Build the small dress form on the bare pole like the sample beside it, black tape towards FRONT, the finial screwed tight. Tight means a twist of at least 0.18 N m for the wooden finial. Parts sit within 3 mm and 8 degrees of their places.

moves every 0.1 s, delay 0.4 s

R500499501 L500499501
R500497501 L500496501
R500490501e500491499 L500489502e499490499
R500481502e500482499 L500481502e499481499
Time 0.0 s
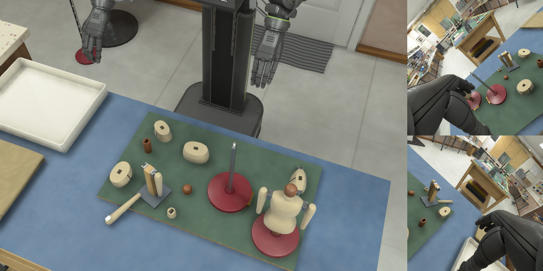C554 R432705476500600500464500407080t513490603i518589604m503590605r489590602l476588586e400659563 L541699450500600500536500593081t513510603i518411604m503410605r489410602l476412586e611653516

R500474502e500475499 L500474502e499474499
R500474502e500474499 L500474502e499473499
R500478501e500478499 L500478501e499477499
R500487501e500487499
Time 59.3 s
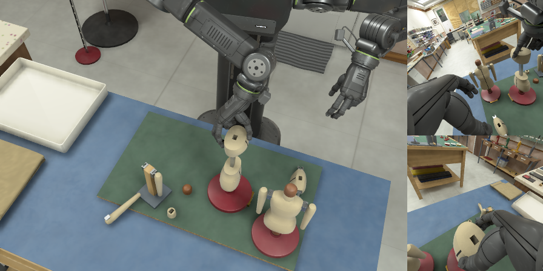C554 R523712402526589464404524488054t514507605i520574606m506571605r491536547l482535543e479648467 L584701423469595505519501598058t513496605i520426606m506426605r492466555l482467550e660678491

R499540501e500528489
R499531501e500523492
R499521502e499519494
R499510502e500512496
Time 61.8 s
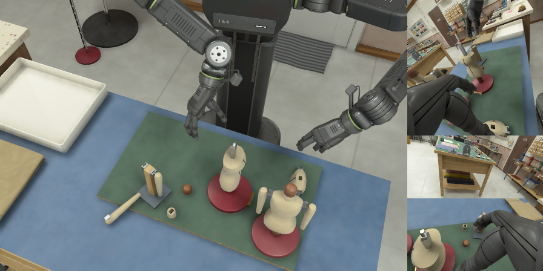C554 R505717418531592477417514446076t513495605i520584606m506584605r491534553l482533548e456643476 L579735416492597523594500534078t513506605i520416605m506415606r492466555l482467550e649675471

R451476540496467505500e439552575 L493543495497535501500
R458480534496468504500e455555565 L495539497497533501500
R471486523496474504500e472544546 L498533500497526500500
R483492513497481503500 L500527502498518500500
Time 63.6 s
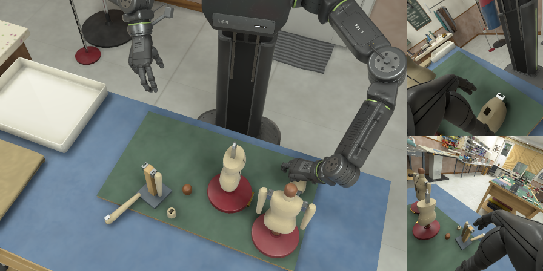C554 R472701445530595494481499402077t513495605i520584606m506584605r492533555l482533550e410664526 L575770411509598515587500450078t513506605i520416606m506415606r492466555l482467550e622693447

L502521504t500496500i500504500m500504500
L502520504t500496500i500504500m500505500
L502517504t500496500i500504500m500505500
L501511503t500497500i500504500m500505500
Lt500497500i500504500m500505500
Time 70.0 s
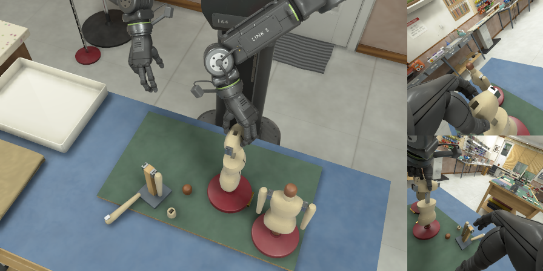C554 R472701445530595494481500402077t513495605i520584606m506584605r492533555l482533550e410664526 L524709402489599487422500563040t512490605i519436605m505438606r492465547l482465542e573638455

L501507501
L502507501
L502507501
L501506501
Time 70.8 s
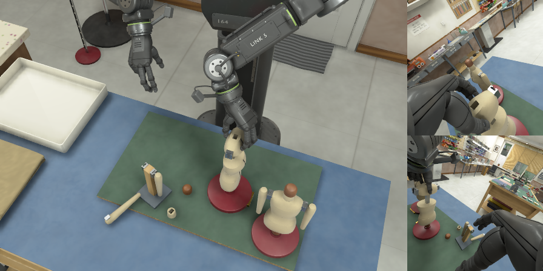C554 R472701445530595494481500402077t513495605i520584606m506584605r492533555l482533550e410664526 L524714402489598486421500561040t512490605i519436605m505438606r492465547l482465542e572640454

hold
L502500502
hold
hold
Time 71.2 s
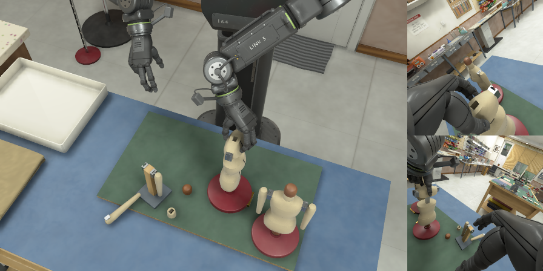C554 R472701445530595494481500402077t513495605i520584606m506584605r492533555l482533550e410664526 L524716402489598486421500561040t512490605i519436605m505438606r492465547l482465542e572641454

L501507501
L501515501
L501523501e492510495
L501526501
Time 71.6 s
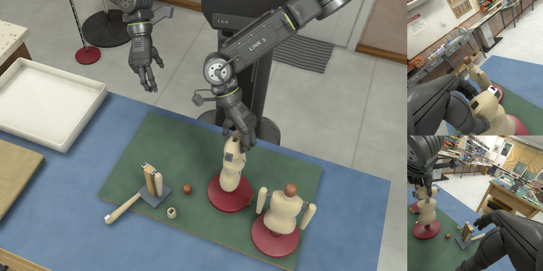C554 R472701445530595494481500402077t513495605i520584606m506584605r492533555l482533550e410664526 L524716402489598486421500561040t512490605i519436605m505438606r492465547l482465542e572641453

L501523501
L501516501
L502508501
L502503501
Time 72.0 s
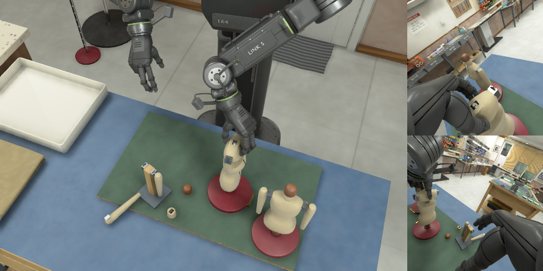C554 R472701445530595494481499402077t513495605i520584606m506584605r492533555l482533550e410664526 L524721402489598486421500561040t512490605i519436605m505438606r492465547l482465542e571643452

hold
hold
Lt502485498i500507499m500508497
L501499501500499500500t501495500i500502500m500503500
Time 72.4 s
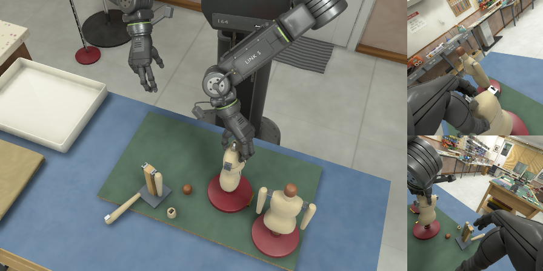C554 R472701445530595494481500402077t513495605i520584606m506584605r492533555l482533550e410664526 L524727402489598486421500561040t512490605i519436605m505438606r492465547l482465542e569646451

Lt500501500i500499500m500499500
Lt500501500i500499500m500498500
Lt500501500i500498500m500498500
L502498501t500502500i500498500m500498500
L502491501500503500500t500505500i500494500m500493500r500500501l500501501
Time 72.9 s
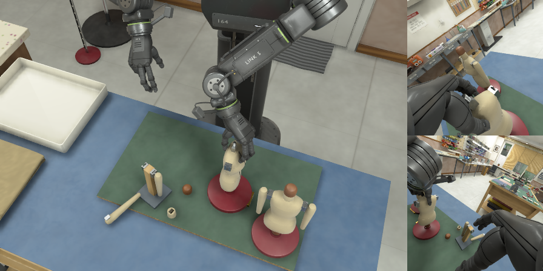C554 R472701445530595494481499402077t513495605i520584606m506584605r492533555l482533550e410664526 L524728402489598486420500560042t512491605i520435606m505437606r492465547l482465542e569646451

L501483500500507500500t500509500i500490500m500487500r500502503l501502502
L495479492500515500500t500507500i500490500r500501505l500502504
L487481482500522499500t500503499m500493499l500501503
L475490468501529499500r500500502l500499503e505519488
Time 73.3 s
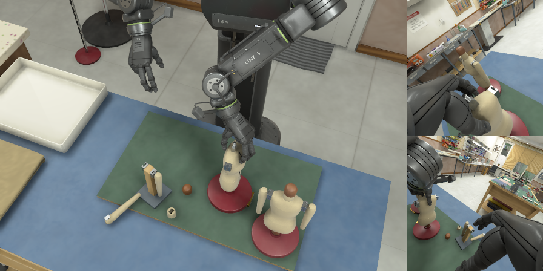C554 R472701445530595494481500402077t513495605i520584606m506584605r492533555l482533550e410664526 L524727402489598486421500561049t512494605i520432606m505433606r492465547l482465543e569646451

L464500458501533499500r500500502l501500504e498537480
L455508457501535499500e491549478
L450512464500535499500r500500502e482553481
L445514480499535499500r500500502e479552487
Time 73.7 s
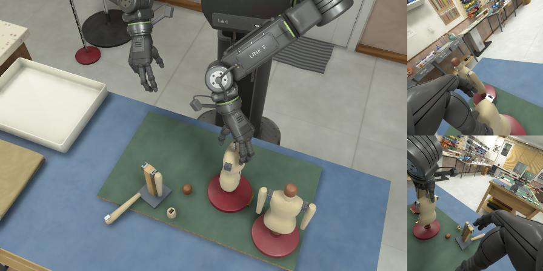C554 R472701445530595494481499402077t513495605i520584606m506584605r492533555l482533550e410664526 L521721398487599488433500574065t512500605i520422606m505422605r492466552l482467546e572644451

L441514496499535499500e477550493
L440515513499536499500e477548496
L441516525499535499500e477546499
L447518531499534499500e480543501
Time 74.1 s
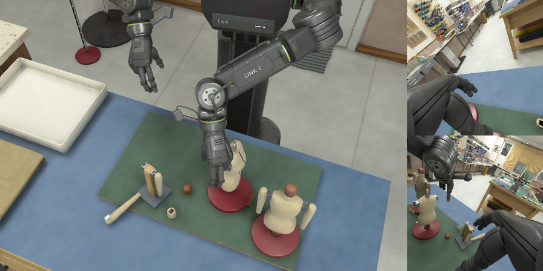C554 R472701445530595494481500402077t513495605i520584606m506584605r492533555l482533550e410664526 L504723384486599497469499595065t512500604i520422606m505422605r492466554l482467550e569658445

L456520529499532499500e484539503
Re500501499 L471523522499525500500e490536503
L483523514500517500500e493531503
L494516507500509500500e496522502
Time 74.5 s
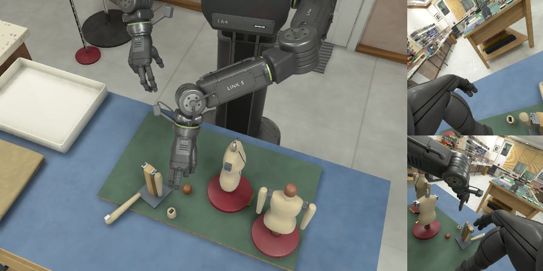C554 R472701445530595494481499402077t513495605i520584606m506584605r492533555l482533550e410664526 L483729389489599502511500599065t512500604i520422606m505422605r492466555l482467550e561674443

L499508503e499511502
hold
hold
L501499501500500501500
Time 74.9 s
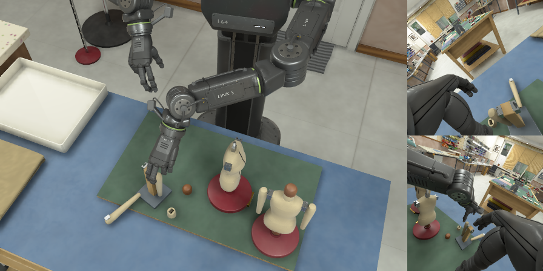C554 R472701445530595494481500402077t513495605i520584606m506584605r492533555l482533550e410664526 L473737395491600504539500592065t512500604i520422606m505422605r492466555l482467550e557688444

L501499501
L501500501t500495500i500501499m500503500
L501506501t500493500i500504499m500505500
L500513502t500493500i500505500m500505500
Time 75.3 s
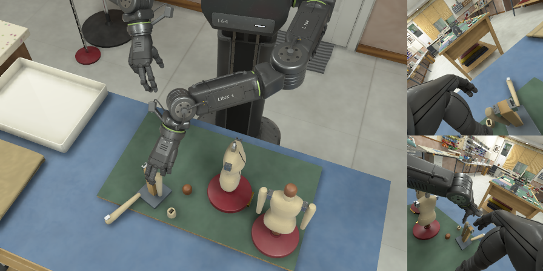C554 R472701445530595494481499402077t513495605i520584606m506584605r492533555l482533550e410663526 L473738396491599504540500592065t512500604i520422606m505422605r492466555l482467550e557689444

L500519502t500494500i500507500m500505500
L499521502500499500500t500494500i500506500m500505500
L499521503t500495500i500506500m500505500
L500517502t500496500i500506500m500505500
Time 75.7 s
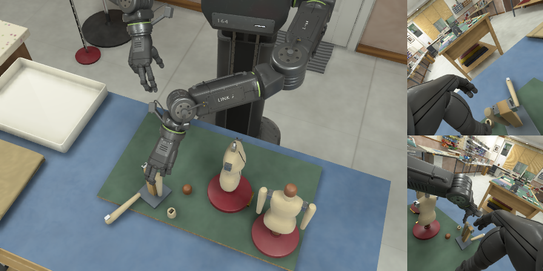C554 R472701445530595494481500402077t513495605i520584606m506584605r492533555l482533550e410663526 L473739396490599504540500592057t512495604i520425605m505425605r492466555l482467550e557689444

L501511502t500496500i500505500m500505500
Lt500496500i500505500m500505500
Li500504500m500505500
Lt500497500i500504500m500505500
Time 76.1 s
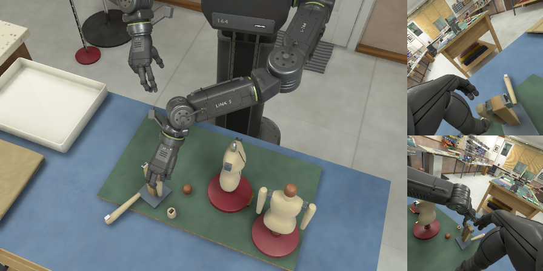C554 R472701445530595494481500402077t513495605i520584606m506584605r492533555l482533550e410663526 L472746396490599504539500592044t512488604i520432605m505431605r492466555l482467550e556693445

Lt500497500i500504500m500505500
Lt500497500i500504500m500505500
Lt500497500i500504500m500505500
Lt500497500i500504500m500505500
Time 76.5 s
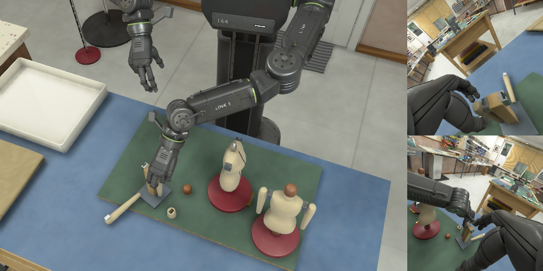C554 R472701445530595494481499402077t513495605i520584606m506584605r492533555l482533550e410663526 L472748396490599504539500592034t512484604i520438605m505438605r492466555l482467550e555695446

Lt500497500i500504500m500505500
Lt500496500i500504500m500505500
Li500504500m500505500
Lt500496500i500504500m501500500
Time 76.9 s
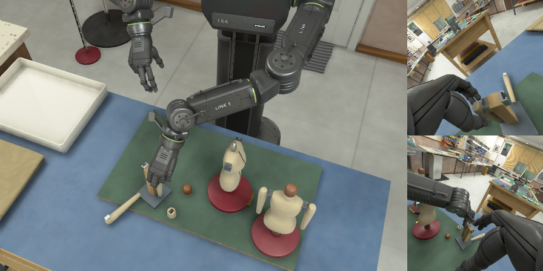C554 R472701445530595494481500402077t513495605i520584606m506584605r492533555l482533550e410663526 L472748396490599504539500592024t512481604i520443605m505444605r492466555l482467550e555695446

Lt500499500i500499500m500501499
Lt501494499i500502499m500504498
Lt501489497i499505498m499507497r500500497l500500498
Lt501487496i499506498m499508497
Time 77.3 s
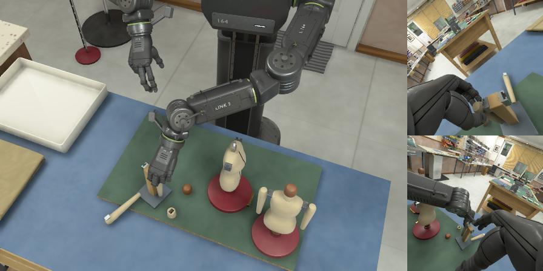C554 R472701445530595494481500402077t513495605i520584606m506584605r492533555l482533550e410663526 L472748396490599504539500592018t512478604i520448605m505448606r492466555l482467550e555695446

Li499506498
L501498501r500500498l501500498
L501494501501500502500t501490498i499505499m500506498r500500498
L502487501503500504500r500500498l500500498
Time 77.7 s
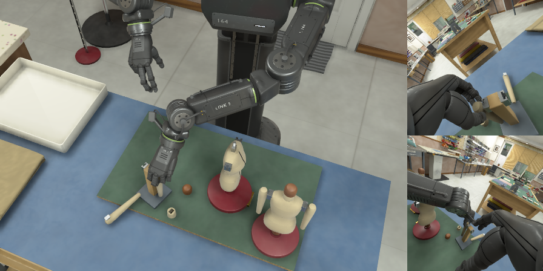C554 R472701445530595494481500402077t513495605i520584606m506584605r492533555l482533550e410663526 L472748396490599504539500592016t513477604i520448605m505448605r492466554l482467549e555695446

L504478500503503504500r499500498l500500498
L508471501501507502500r499500498
L518470507499515500500e529485488
L530473516498524498500r500499498l500499498e546486485
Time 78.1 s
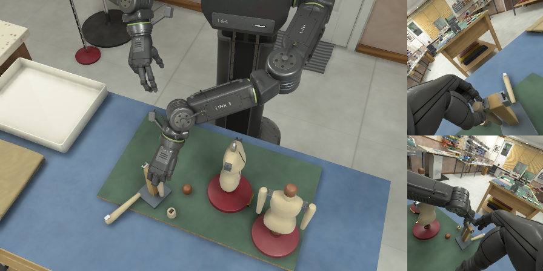C554 R472701445530595494481500402077t513495605i520584606m506584605r492533555l482533550e410663526 L472747396489599506539499592016t513477604i520448605m505449605r492466551l483467546e556694445

L542475524498530497500e559488485
L551476528498533497500t500487496i499506498e564491488
L554476524497534497500t500486496m500507497r500499499l500499499e563491493
L555477515497535498500t501485496i499507498
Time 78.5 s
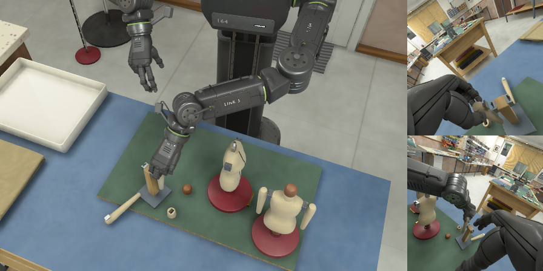C554 R471701445531595494481500402077t513495605i520584606m506584605r492533555l482533550e410663526 L477737398489599507553500585016t513477604i520448605m505449605r491466549l482466545e566690441

L552477499497535498500r500499499
L548477484497534498500
L544478468497534499500
L539479459497534499500
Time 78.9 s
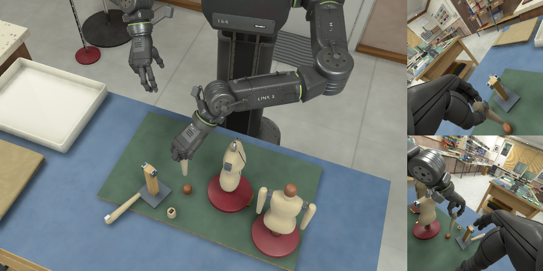C554 R472701445530595494481500402077t513495605i520584606m506584605r492533555l482533550e410664526 L494729405495600506582501558015t512476604i520448605m505449605r492465547l482465543e588687438

L533484460496532500500
L525490469496530500500e476494499
L518499484497524501500e482494499
L512504496497517501500e491497499
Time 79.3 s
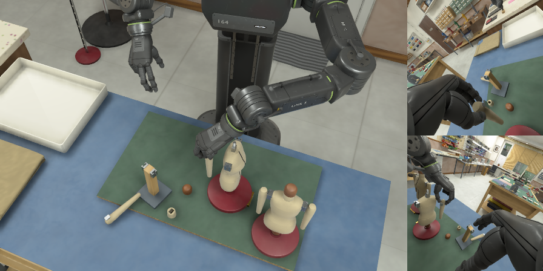C554 R472701445530595494481499402077t513495605i520584606m506584605r492533555l482533550e410664526 L508723398499600504597500525015t513476604i520448605m505449605r492464547l482465543e595687439

L507505502498510500500e496500500
Lt500488497i499506498m500506498
L502500502t500491497i499505498m500505498
hold
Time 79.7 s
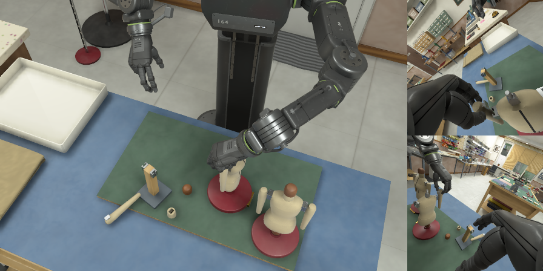C554 R472701445530595494481499402077t513495605i520584606m506584605r492533555l482533550e410664526 L517720388499600501600502492015t513476604i520448605m505449605r492464547l482465543e590686438

Lt500490497
L501499501500499500500i500504499
L501501501499498501500
L501502502498496502500
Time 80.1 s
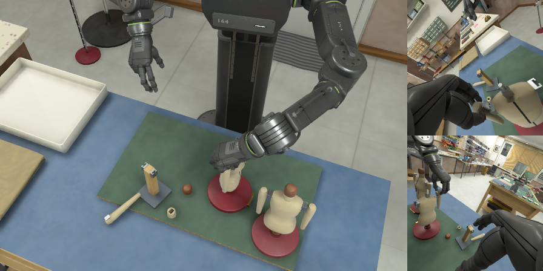C554 R472701445530595494481499402077t513495605i520584606m506584605r492533555l482533550e410664526 L518721388499600500599501486016t512477604i519449605m505449605r492464547l482465543e589686438

L502504502498497503500
L502505502
L502506501499499501500
L501507501
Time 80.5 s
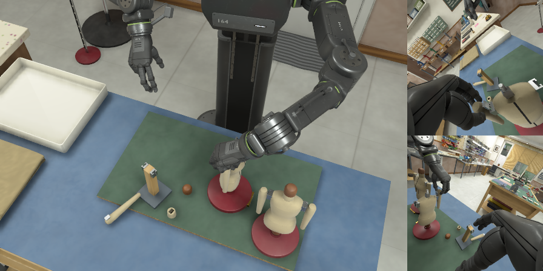C554 R472701445530595494481500402077t513495605i520584606m506584605r492533555l482533550e410664526 L517722388498600499599502488016t512477604i520449605m505449605r492464547l482465543e591686438

L501507501
L501507501
L501506501
L501506501
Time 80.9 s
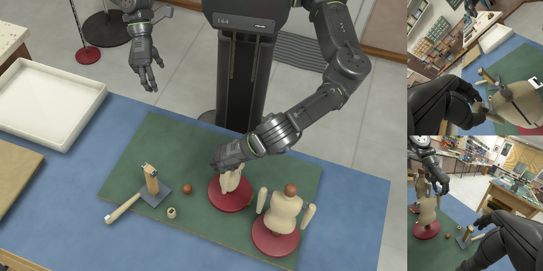C554 R472701445530595494481499402077t513495605i520584606m506584605r492533555l482533550e410664526 L518724388497600497599503490016t512477604i520449605m505449605r492464547l482465543e593688438

L501506501499500501500
hold
hold
Lt502490497
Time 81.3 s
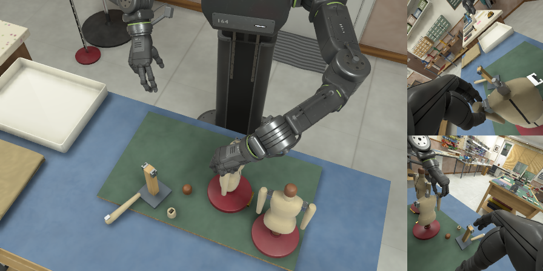C554 R472701445530595494481500402077t513495605i520584606m506584605r492533555l482533550e410664526 L518726388497600497599503490016t512477604i520449605m505449605r492464547l482465543e593689438

hold
hold
L501500501500499500500t501493499i499503499m500504499
Lt500498500i500501500m500501500
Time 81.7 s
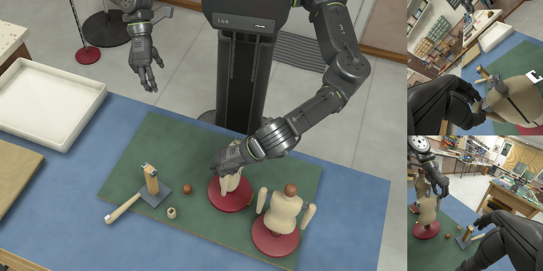C554 R472701445530595494481499402077t513495605i520584606m506584605r492533555l482533550e410664526 L518727388496600496599504490016t512477604i520449605m505449605r492464547l482465543e593690439

Lt500501500i500499500m500499500
L501498502t500501500i500498500m500499500
L502491502501499500500t500502500i500498500m500498500
L504481503501498500500t500502500i500497500m500497500
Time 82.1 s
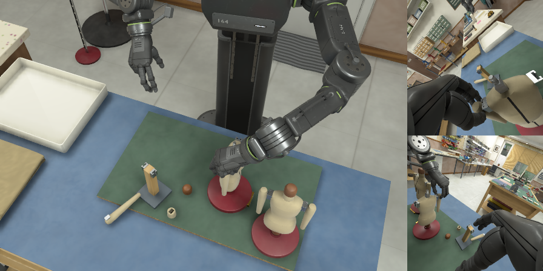C554 R472701445530595494481500402077t513495605i520584606m506584605r492533555l482533550e410664526 L518727388496600496600504491017t512477604i520448605m505448606r492464547l482465543e593690439

L509468508503493500500t500506500i500493500m500492499r500500501l500500501
Re500499500 L517459514505487499500t500508500i500490500m500489499r500501503l500501503e524477503
L527453522507483499500t500505500r500502506l501503503e537475506
L536452528508482500500l500501503e548475512
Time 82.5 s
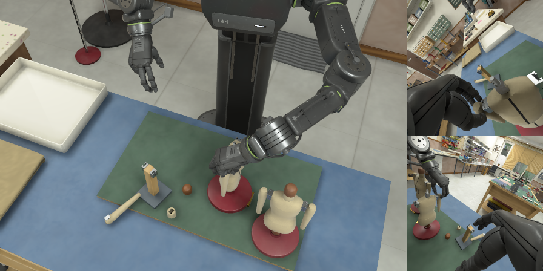C554 R472701445530595494481500402077t513495605i520584606m506584605r492533555l482533550e410664526 L518725388496600497600504492021t512479604i520446605m505446606r492464547l482465543e594689439

L542455533508481501500l500500503
L546460537509481501500r500500502l500500503
L550468540509480501500r500500502l500500501
L552477542509479502500l500500501
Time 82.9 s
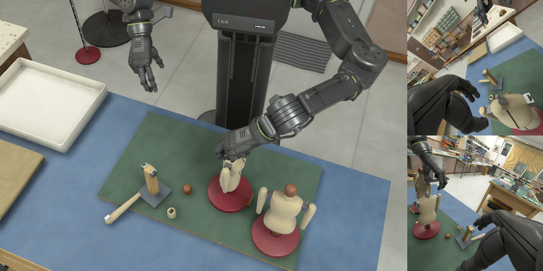C554 R472701445531595494481500402077t513495605i520584606m506584605r492533555l482533550e410664526 L525710395497600503599503510038t512486604i520436605m505435605r492466552l482467546e606681441

L554488543510478502500r500500502l500500501
L555498544510477503500
L553507542510477504500l501500501
L548512538510477504500
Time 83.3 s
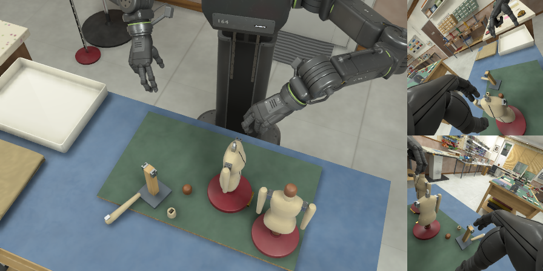C554 R472701445531595494481500402077t513495605i520584606m506584605r492533555l482533550e410663526 L540699406494599511595503531038t512486604i520436605m505435605r492466554l482467548e621677447

L535512528508480504500
L521508517506485503500
L509504508504491502500
hold
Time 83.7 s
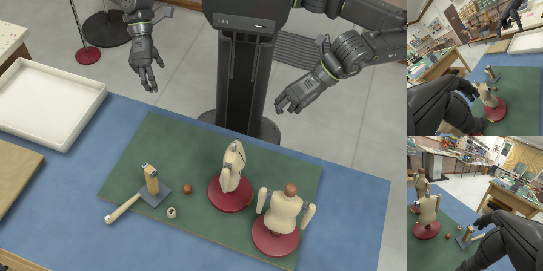C554 R472701445531595494481500402077t513495605i520584606m506584605r492533555l482533550e410663526 L558698421486597518583502556038t512486604i520436605m505435605r492466556l482467550e642678462

hold
hold
hold
hold
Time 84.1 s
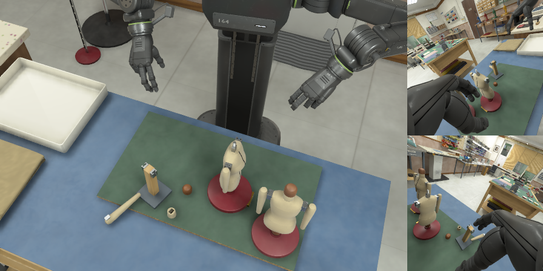C554 R472701445530595494481500402077t513495605i520584606m506584605r492533555l482533550e410663526 L565701427478595522572501569038t512486604i520436605m505435605r492466556l482467550e651680473

hold
hold
L499500502
hold
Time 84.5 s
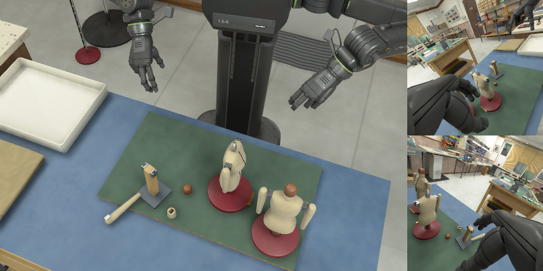C554 R472701445530595494481499402077t513495605i520584606m506584605r492533555l482533550e410663526 L565701427478595522572500570038t512486604i520436605m505435605r492466556l482467550e651680473

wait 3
R502500501501500498500
R505500501503501494500
R511500501506503489500
R517499501509505482500
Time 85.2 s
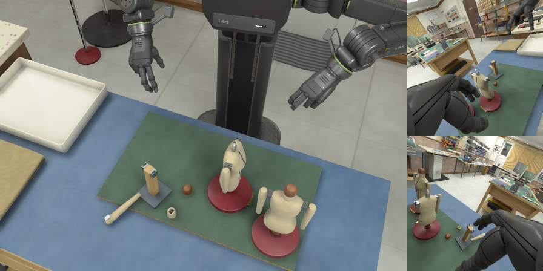C554 R472701445530595494481500402077t513495605i520584606m506584605r492533555l482533550e410663526 L565701427478595522572500570038t512486604i520436605m505435605r492466556l482467550e651680473

R524497500512507474500
R529494498516510466500
R532488495520514460500
R533481490523518454500e503499486
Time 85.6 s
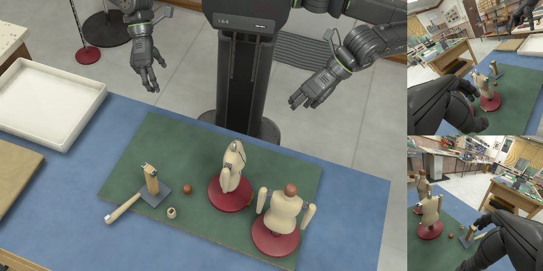C554 R474701445536593496480504402077t513495605i520584606m506584605r492533555l482533550e410663525 L565701427478595522572500570038t512486604i520436605m505435605r492466556l482467550e651680473

R533473483527522448500e504498484
R528465474530526444500e505497483
R519460463534531440500e505499481 Le499497501
R507458451538535437500e506501479
